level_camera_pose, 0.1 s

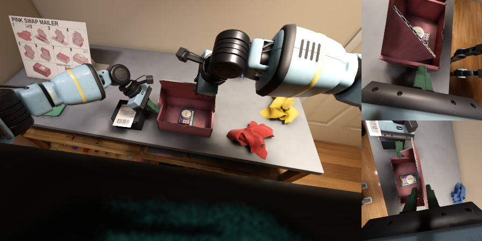R 54 360 395, -20 83 51, 15 -49 86, 22. L -105 535 425, 56 82 -11, -19 1 -98, 0. Base. Head 8 55. Camera 614, 0 82 57, 100 0 0
R514590349480583551515451586022 L474634356556582489481501402000 B500500500 E500500

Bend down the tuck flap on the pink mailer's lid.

R514593351480583552515450585000 L474636356556582489481500402000
